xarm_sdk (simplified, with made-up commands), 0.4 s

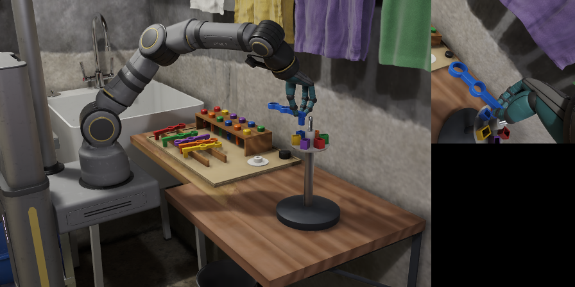R 452 -341 269, 0 0 -100, 100 1 0, 7, tips 12 29 104, 17 49 105, 3 50 105. Base. Camera -320 -1281 632, 46 82 -34, 86 -51 -3
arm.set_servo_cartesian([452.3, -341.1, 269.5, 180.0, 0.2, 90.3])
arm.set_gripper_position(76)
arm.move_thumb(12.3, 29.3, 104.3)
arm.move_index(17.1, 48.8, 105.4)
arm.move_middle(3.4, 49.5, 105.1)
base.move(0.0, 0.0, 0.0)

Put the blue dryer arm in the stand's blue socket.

arm.set_servo_cartesian([455.3, -338.2, 249.7, 178.0, -1.4, 90.3])
arm.set_gripper_position(0)
arm.move_thumb(13.7, 43.4, 99.8)
arm.move_index(16.7, 39.2, 101.9)
arm.move_middle(3.6, 45.5, 103.6)
